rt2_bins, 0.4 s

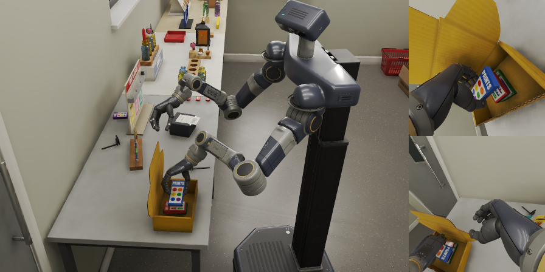R 587 -43 284, 12 69 -71, 99 -17 0, 26, tips 15 26 125, 21 67 126, 4 68 125, -12 67 122, -28 70 109. L 541 157 108, 7 42 -91, -99 17 0, 49, tips 15 -13 124, 21 -79 125, 4 -76 125, -12 -72 122, -28 -74 109. Base. Camera 545 1393 1172, -8 -83 -55, -100 10 -1

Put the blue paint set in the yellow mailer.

0 128 128 128 128 128 128 187 128 128 128 128 128 128 128 128 128 128 128 128 128 128 128 128 128 108 128 128 128 163 128 128 128 128 128 128 128 128 128 128 128 128 128 128 128 128 128 128
